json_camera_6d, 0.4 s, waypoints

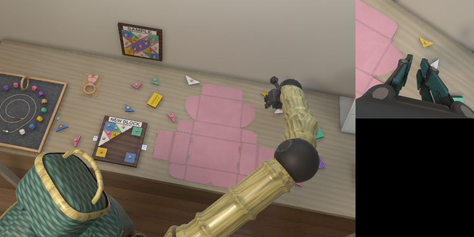R 412 -72 1588, -7 15 99, 100 -4 7, 22. Base. Camera 2251, 3 -47 -88
{"arm": {"position": [0.412, -0.072, 1.588], "rotation": [-0.052, -0.988, 0.149, 0.997, -0.042, 0.072], "gripper": 0.022}, "base": [0.000, 0.000, 0.000]}

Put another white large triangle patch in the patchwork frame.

{"arm": {"position": [0.484, -0.082, 1.628], "rotation": [0.140, -0.985, 0.101, 0.990, 0.137, -0.036], "gripper": 0.022}, "base": [0.000, 0.000, 0.000]}
